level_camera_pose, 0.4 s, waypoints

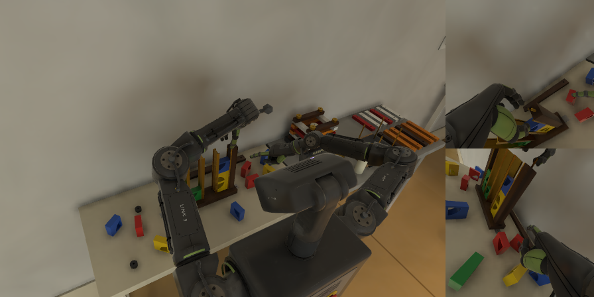R 256 884 904, -14 99 1, -93 -14 34, 0, tips 28 84 87, 27 143 97, 6 40 64, -10 38 59, -21 38 54. L 55 698 842, -2 100 -2, 49 -1 -87, 38, tips 15 -20 124, 23 -73 125, 6 -73 126, -10 -40 66, -22 -39 60. Base. Camera 1736, 3 66 75, 100 -5 0
R564721476486599501407486534000t500500500i500500500m500500500r500500500l500500500 L514674460498600498549499413038t500500500i500500500m500500500r500500500l500500500 B500500500

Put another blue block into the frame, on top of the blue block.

R562713505498600502421497561000t500499501m500499501r500500501 Lt500501500
